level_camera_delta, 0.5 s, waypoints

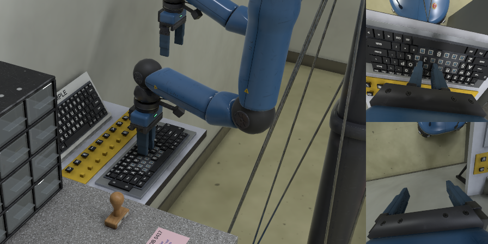R 6 806 1781, 0 100 0, -42 0 -91, 94. L -54 924 1379, 0 100 0, -42 0 -91, 25. Base. Camera 952, 3 52 85, 100 -5 0

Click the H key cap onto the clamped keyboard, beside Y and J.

R499500500 L476483532500500500501 B500500500
